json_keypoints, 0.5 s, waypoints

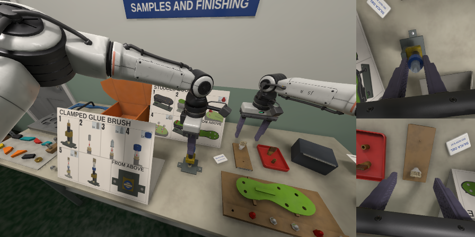R 600 -264 105, 0 0 -100, 12 99 0, 77. L 468 -3 139, 0 0 -100, -99 16 0, 30. Base. Camera 156 11 511, 80 10 -60, 13 -99 0
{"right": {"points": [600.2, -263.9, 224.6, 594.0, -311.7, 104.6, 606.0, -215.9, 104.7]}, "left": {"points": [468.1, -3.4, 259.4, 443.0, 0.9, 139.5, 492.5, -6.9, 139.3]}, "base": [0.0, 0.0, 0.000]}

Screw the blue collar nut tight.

{"right": {"points": [600.3, -264.0, 224.5, 594.0, -311.7, 104.5, 606.1, -216.0, 104.6]}, "left": {"points": [468.0, -3.2, 259.3, 464.4, 6.5, 139.3, 471.2, -12.6, 139.2]}, "base": [-0.1, 0.0, 0.000]}
